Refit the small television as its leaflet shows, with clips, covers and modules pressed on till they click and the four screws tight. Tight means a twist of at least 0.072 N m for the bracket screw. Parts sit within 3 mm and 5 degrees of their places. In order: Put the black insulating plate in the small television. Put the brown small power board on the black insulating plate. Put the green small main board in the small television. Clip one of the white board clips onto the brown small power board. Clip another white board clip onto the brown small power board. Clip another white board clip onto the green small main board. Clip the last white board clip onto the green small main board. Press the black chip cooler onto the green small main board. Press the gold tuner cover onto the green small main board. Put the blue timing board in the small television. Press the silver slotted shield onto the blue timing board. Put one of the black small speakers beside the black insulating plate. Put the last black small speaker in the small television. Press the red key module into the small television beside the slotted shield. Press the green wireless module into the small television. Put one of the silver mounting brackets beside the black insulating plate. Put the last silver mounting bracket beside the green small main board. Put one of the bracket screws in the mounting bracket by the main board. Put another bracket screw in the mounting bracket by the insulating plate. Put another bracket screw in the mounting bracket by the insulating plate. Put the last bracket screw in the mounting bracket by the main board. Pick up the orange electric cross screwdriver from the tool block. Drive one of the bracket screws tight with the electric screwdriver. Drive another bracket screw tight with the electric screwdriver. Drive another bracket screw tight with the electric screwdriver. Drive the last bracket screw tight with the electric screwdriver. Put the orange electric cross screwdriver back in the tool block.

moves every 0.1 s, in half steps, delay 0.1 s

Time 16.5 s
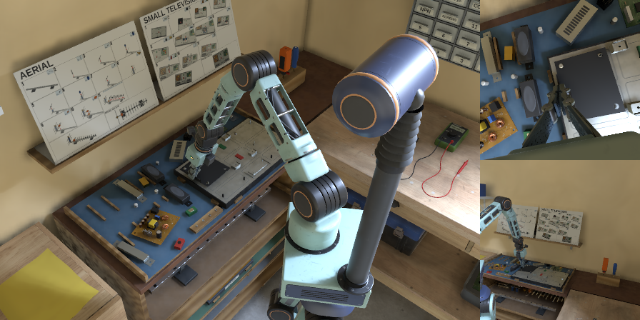C542 R462810568475594522565500576000e511669520

R501476501
R500474500
R499482499
R500490500
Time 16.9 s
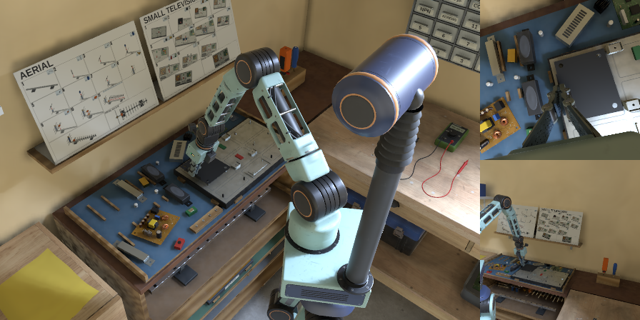C542 R463806569474594522566501575000e513666519

hold
hold
hold
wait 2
R499502499503500503500
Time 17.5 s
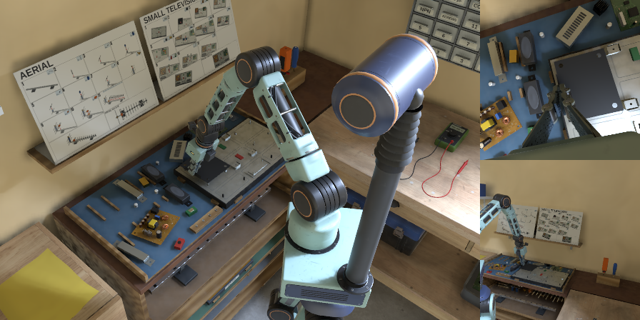C542 R463805569474594522566500575000e513665519

R497504497506498505500
R500510497
R501516499
R500520500
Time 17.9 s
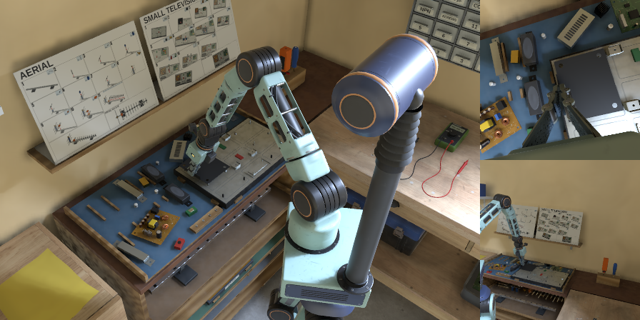C542 R462807568472593524565500576000e514666520

R500520500
R500516500
R500514500
R500514500
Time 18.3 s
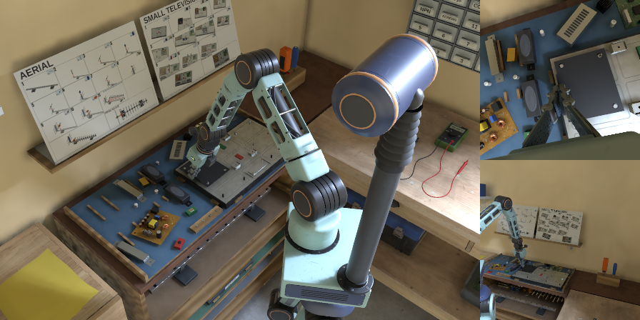C542 R462810568471593525565500576000e513668521

R501514501
R501514501496502499500
hold
hold
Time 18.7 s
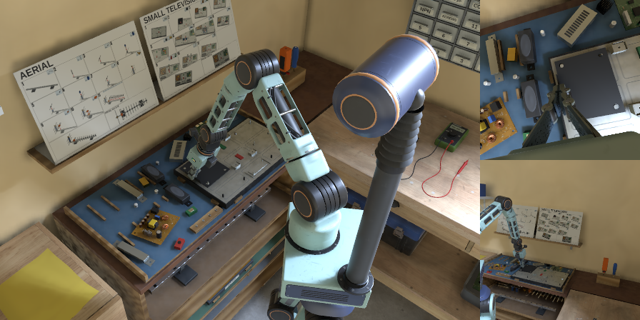C542 R462810568470592525564500576000e513668521

hold
hold
R500500503
R500486503
R500478500
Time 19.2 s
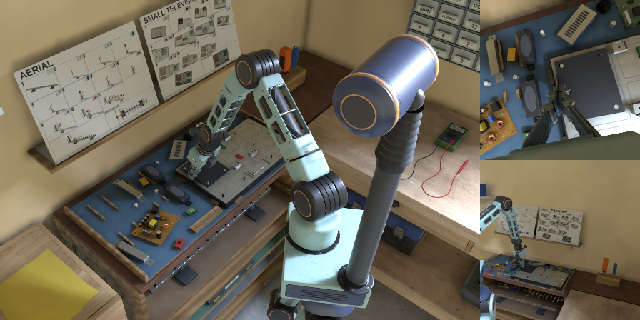C542 R462810568471593524565500576000e513668521

R499474499
R501482499
R500492500
R500496500
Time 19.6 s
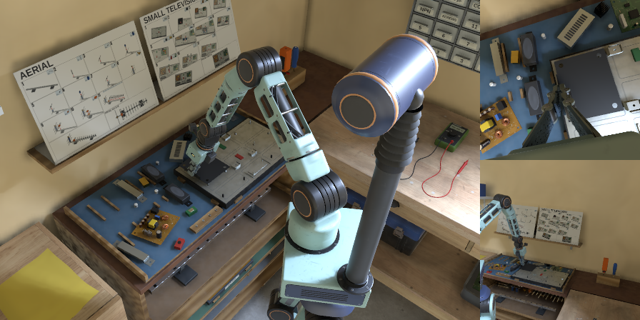C542 R462806568472593524565500576000e514665519

hold
hold
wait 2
R503502500
R504504501
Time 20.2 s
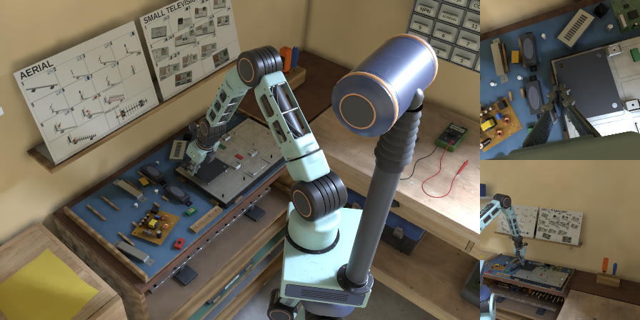C542 R462805568472593524565500576000e515665519

R503510500
R500514500
R500518500
R500520500
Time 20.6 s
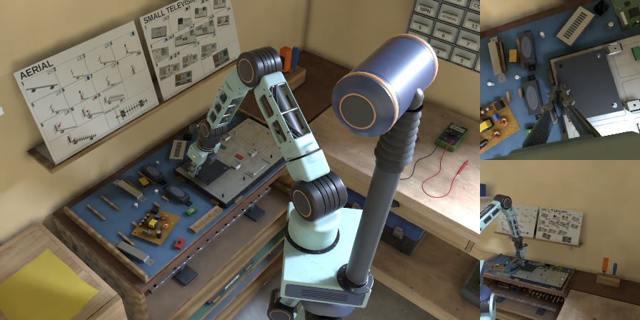C542 R463808568472593524565501576000e514666520

R500518500
R500514500
R500514500
R500516500
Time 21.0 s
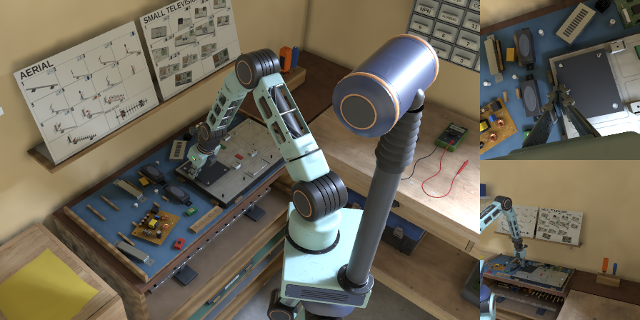C542 R463810568472593524565500576000e513668521

hold
hold
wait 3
R500502500
R501488499
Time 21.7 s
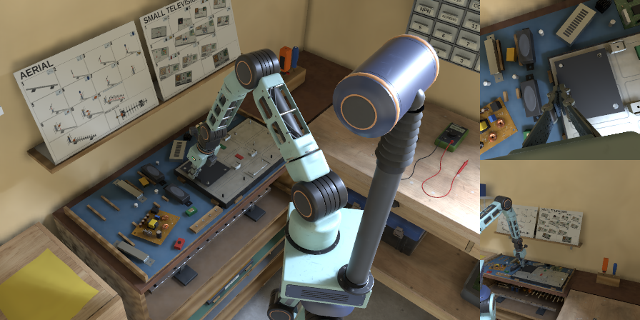C542 R463810568472593524565500576000e513668521

R501478499
R500474500
R499482501
R500492500
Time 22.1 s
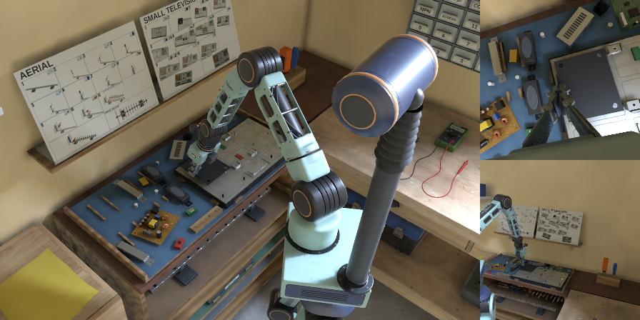C542 R463806568472593524565501576000e515665519

hold
hold
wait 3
R499502501
R497506503
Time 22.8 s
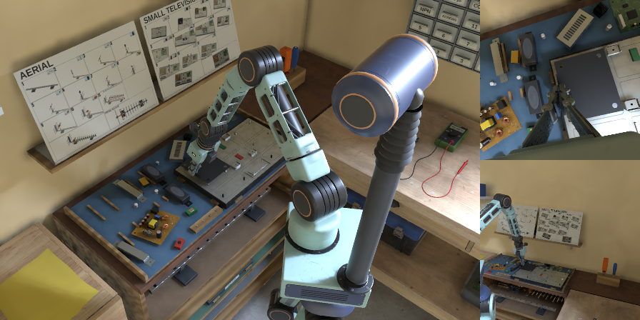C542 R463805568472593524565501576000e515665519

R497512503
R499516501
R500518500
R500518500
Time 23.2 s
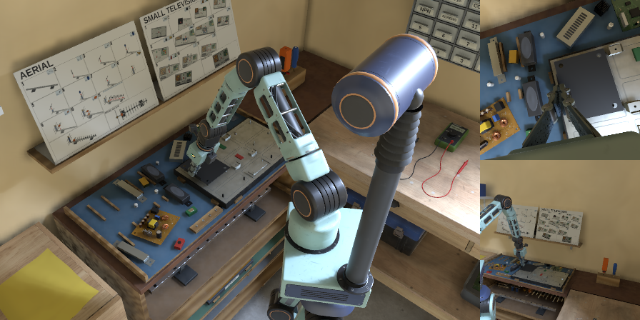C542 R462808569472593524565501576000e514667521

R500518500
R501516499
R501514499
R501516499
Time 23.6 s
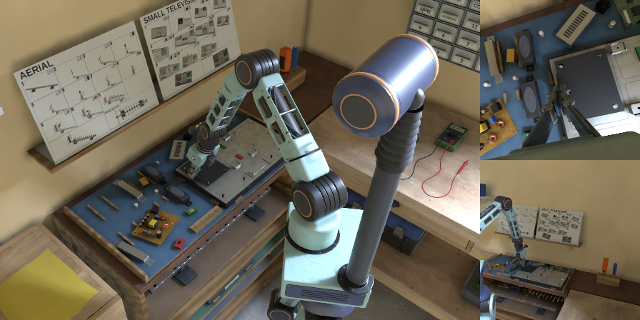C542 R462810569472593524565500576000e513668521

hold
hold
hold
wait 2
R503510497497500503500
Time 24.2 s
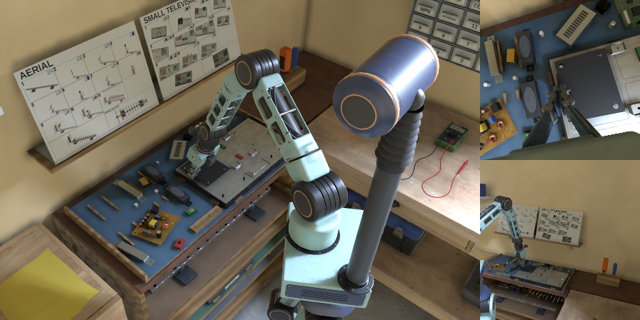C542 R462810569471593524565500576000e513668521

R503502497
R503498497497500503500
R503496497
R501496499499500501500
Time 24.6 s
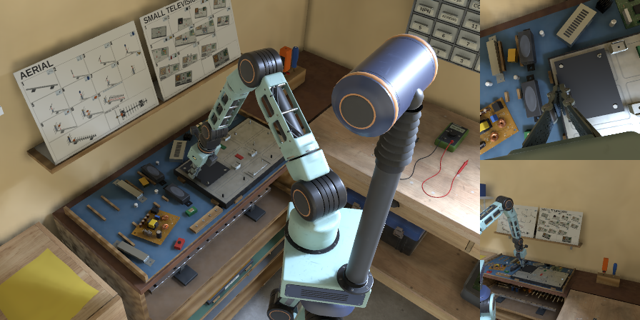C542 R462809568470593523565502576000e515668523

hold
hold
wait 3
R500500500501500499500
hold
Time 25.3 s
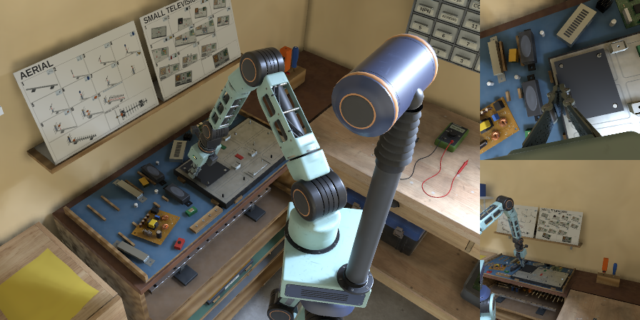C542 R462809568470593523565503576000e516668523

hold
R500504500
R500506500
R500508500
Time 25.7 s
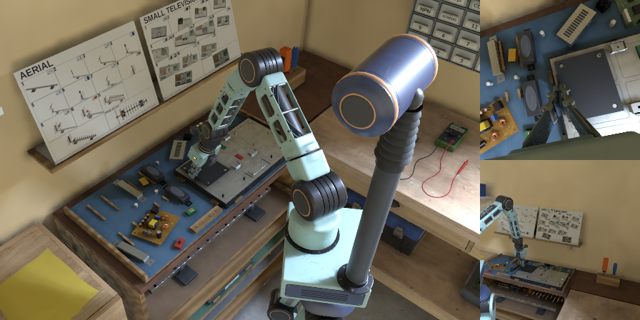C542 R463810568470593523565502576000e515668523

R500506500
R500506500
R500504500
hold
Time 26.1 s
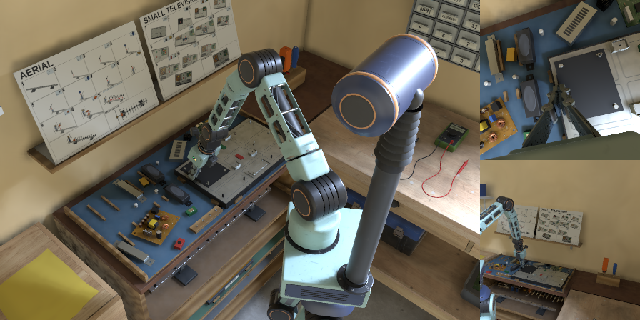C542 R462811568470593523565502576000e515669523

hold
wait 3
R500502500500500500510
R500502500500500500503
hold
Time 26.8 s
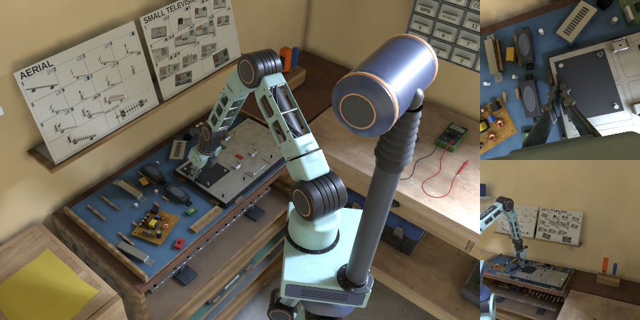C542 R463811568470593523565502576007e515669523

hold
hold
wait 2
R498480496
R493462488500498497524
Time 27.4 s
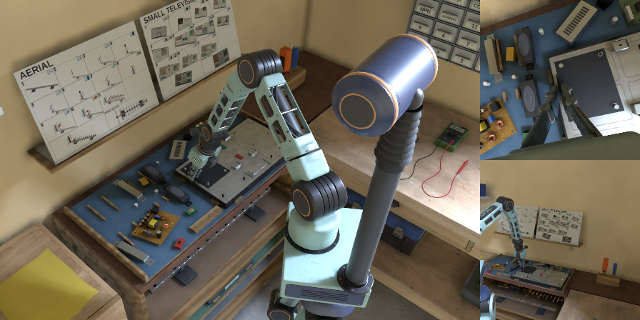C542 R463811568470593523565502576008e515669523

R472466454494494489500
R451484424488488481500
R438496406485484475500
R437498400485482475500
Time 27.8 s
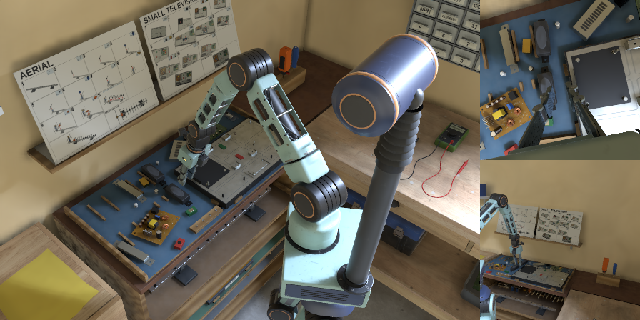C542 R455805557478596516560500580032e508664514

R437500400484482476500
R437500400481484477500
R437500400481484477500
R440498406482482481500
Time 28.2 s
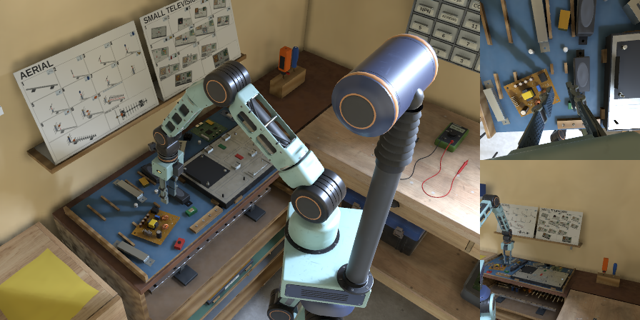C542 R442805535495600502549501587032e494667502

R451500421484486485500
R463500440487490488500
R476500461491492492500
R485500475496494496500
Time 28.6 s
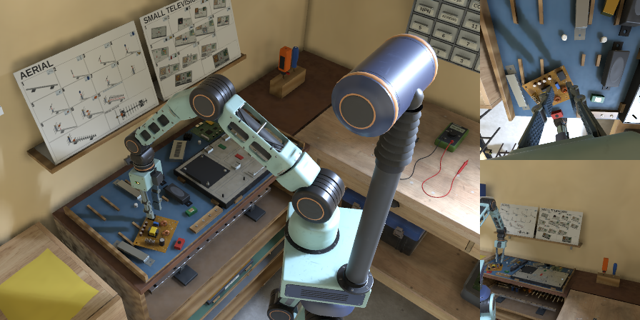C542 R432805520507599492541505591032e485674498

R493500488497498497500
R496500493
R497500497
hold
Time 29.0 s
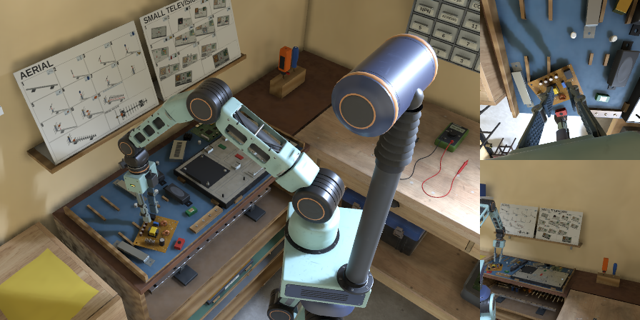C542 R430805517509599490540506592032e483676497

hold
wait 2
R504500487503492503500
R506500473507484507500
R506498467509482508500
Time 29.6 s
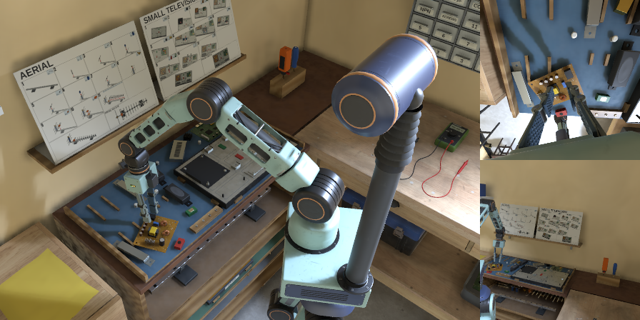C542 R431805516508599491538505593032e484675496

R506498470510484507500
R506500479507488504500
R504500484504492504500
R501500493501494501500
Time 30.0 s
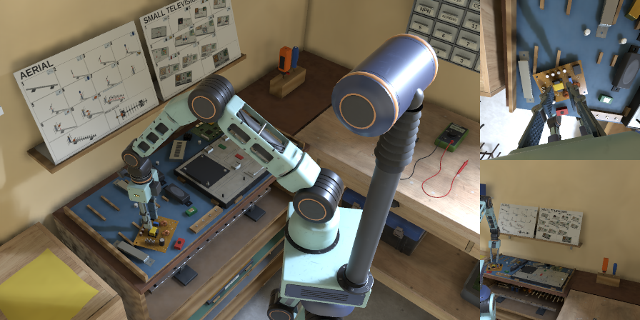C542 R432804510504600498525501597032e485669490

R501500496
hold
R500500500501500501500
hold
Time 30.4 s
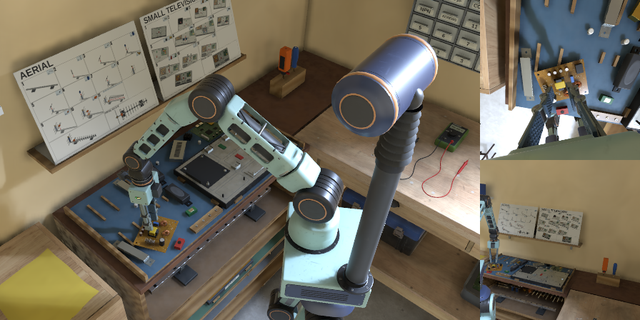C542 R432805509503600499523500597032e485669489

R500500500
hold
hold
R500518500
R499536501501500499500
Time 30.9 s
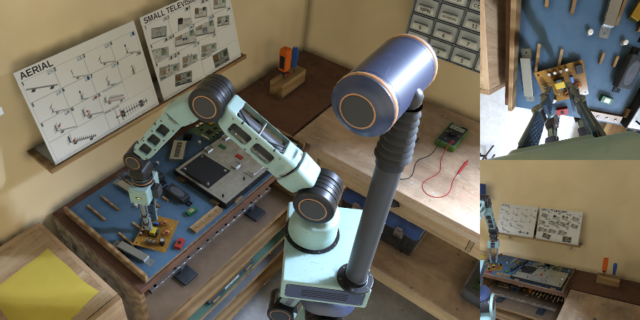C542 R432805509503600500523500597032e485669489

R499540501
R499536499
R500528500
R500520500
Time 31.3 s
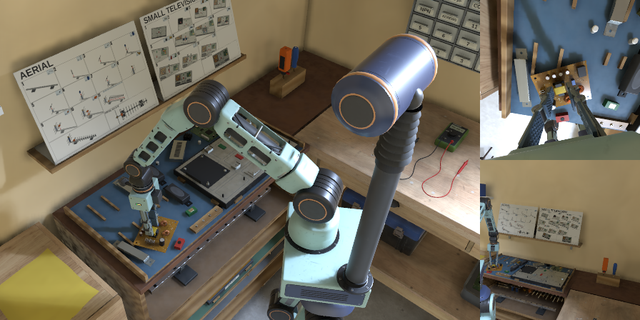C542 R432812509503600500523499597032e482674490

R500510500
hold
hold
R500500500500500500468
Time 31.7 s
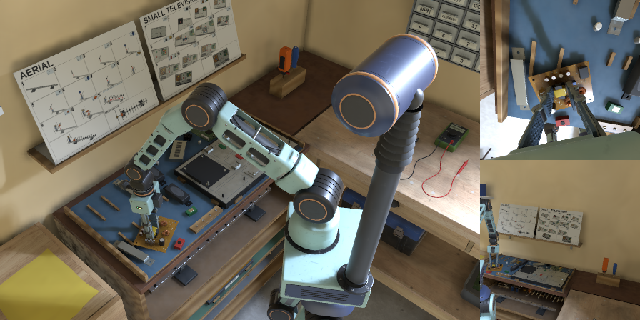C542 R432815509503600500523499597032e481676490

hold
hold
hold
hold
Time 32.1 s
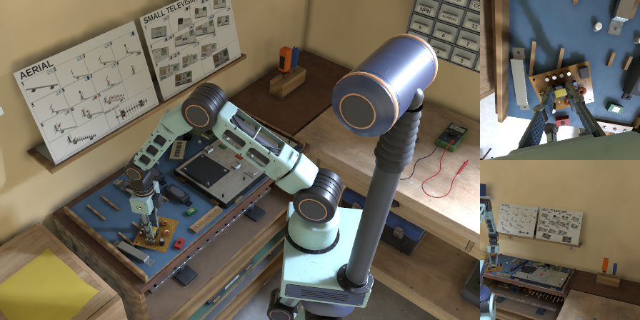C542 R432815509503600500523499597028e481676490

hold
hold
hold
R500480500
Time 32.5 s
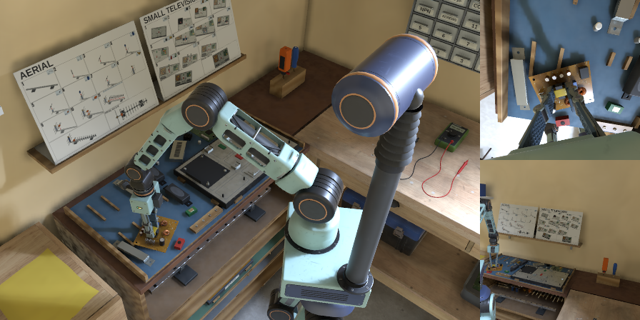C542 R432815509503600500523499597027e481676490

R503462506500504500500
R517458532499526501500
R535466563497548503500
R544478585497564503500
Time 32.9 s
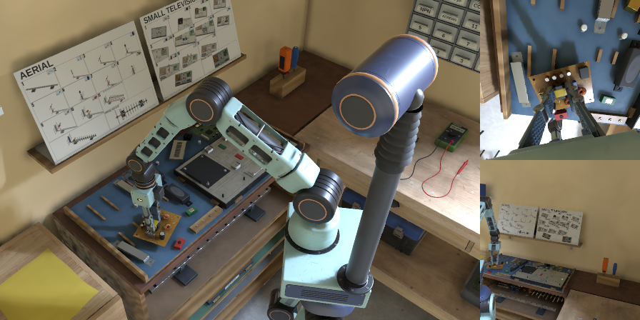C542 R434808513502600500536500593027e484671490

R547488590497570503500
R548492592496572502500
R548490595496572502500
R548490595496572502500
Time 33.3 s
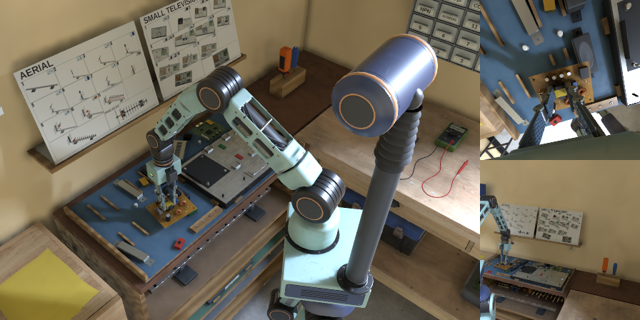C542 R445805533499600496578503563027e490669498

R550492596496572499500
R548492595494572500500
R548492595494572500500
R548492592494570500500
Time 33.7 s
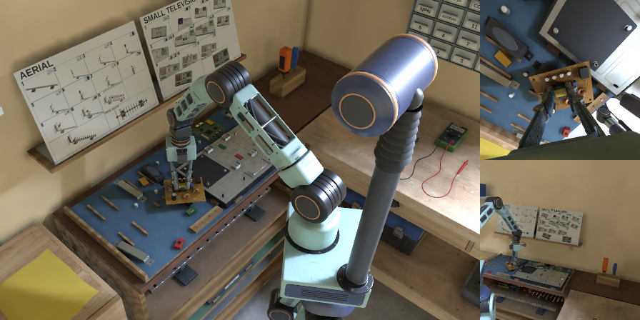C542 R455804553496600493599505513027e495671507

R550492593493570499500
R550492593493570499500
R545492592493570499500
R538496577493560499500
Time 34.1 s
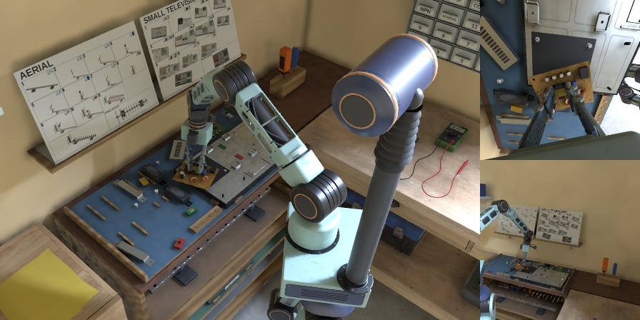C542 R467802576492599491589503454027e500678519

R530500558494544497500
R518506536497528497500
R509510517500514500500
R503510506
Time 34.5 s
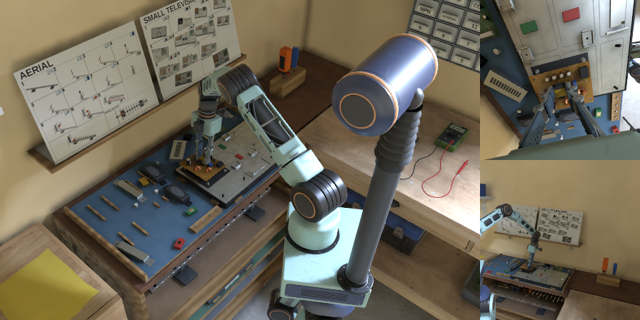C542 R471803584491599489576500435027e501682523

R501506501
hold
hold
hold
hold
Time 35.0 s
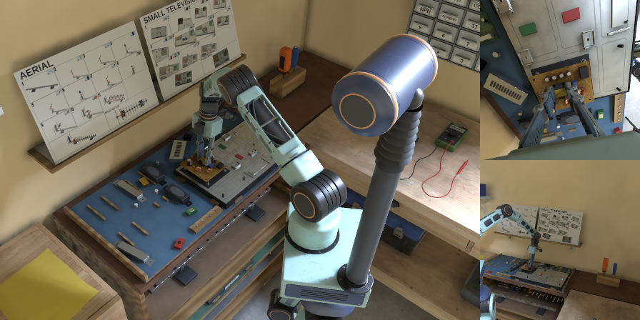C542 R472804585491599490575500434027e501683524

R500500500499500499500
hold
hold
hold
R506502500
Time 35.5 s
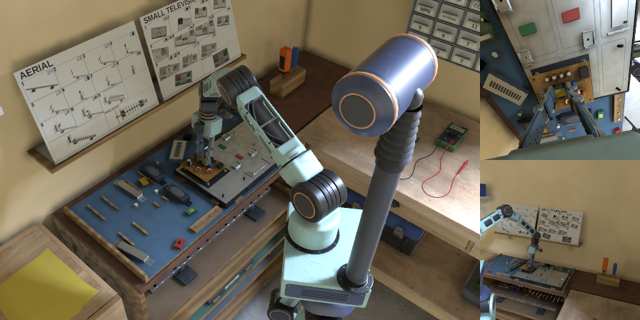C542 R472805585491599489575499434027e501684524

R511506500500500497500
R510510498
R503514497500500497500
R500516500
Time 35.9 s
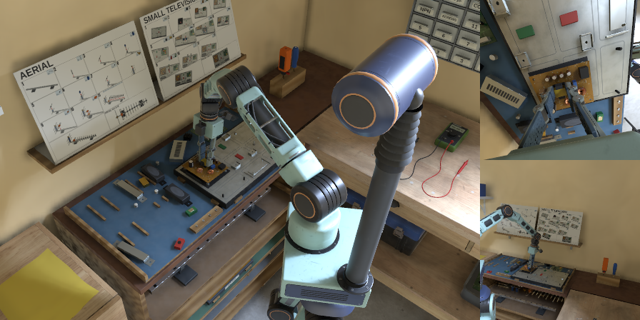C542 R473806584493599489575498434027e501684524

R500516500
R500510500
R500504500
R500504500
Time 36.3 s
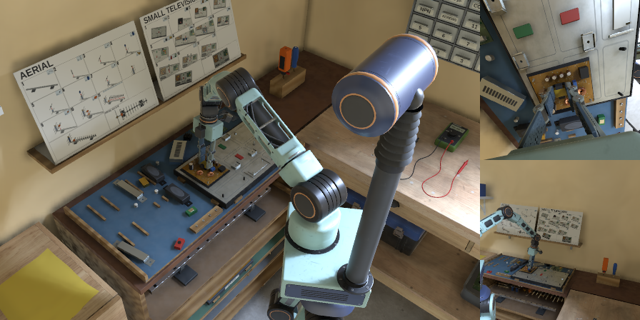C542 R473809584493599490575498434027e500686525

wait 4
R500506500500500500510
R500506500500500500507
hold
hold
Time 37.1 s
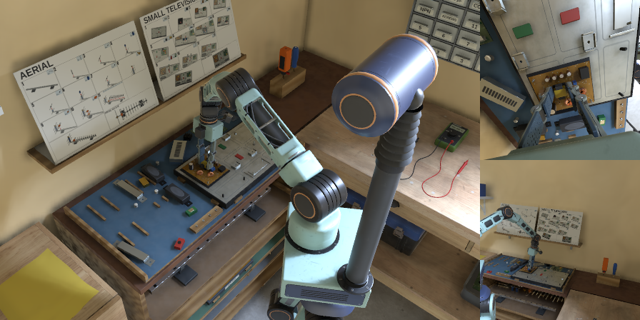C542 R473809584493599490575498434034e500687525

hold
hold
R500478500
R500460506501496501500
R498460528509476505500
